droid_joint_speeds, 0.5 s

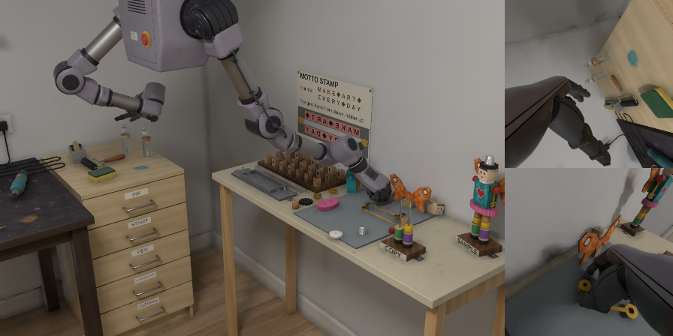R joints 20 1 43 -39 -40 102, 573 -342 821, 30 18 -94, 35 -93 -6, 15, tips 15 25 124, 22 66 126, 5 44 74, -11 40 66, -27 38 59. L joints -55 15 122 -48 -92 32, 23 484 1012, -69 59 -42, -71 -66 24, 96, tips 15 12 123, 26 -105 124, 5 -106 125, -16 -106 122, -40 -102 103. Torso joints 788. Base. Camera -752 -1592 1643, 51 78 -37, 83 -56 -3

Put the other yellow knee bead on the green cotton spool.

[0.00, 0.00, 0.00, 0.00, 0.00, 0.00, 1.00, 0.002, 0.013, -0.002, 0.000, -0.018, -0.003, 0.000, 0.000, -0.002, 0.000, 0.000, 0.000, 0.000, 0.000, 0.000, 0.00, 0.00, 0.00, 0.00, 0.00, 0.00, 0.00, 0.000, 0.000, 0.000, 0.000, 0.000, 0.000, 0.000, 0.000, 0.000, 0.000, 0.000, 0.000, 0.000, 0.000, 0.000, 0.000, 0.000, 0.000, 0.000]
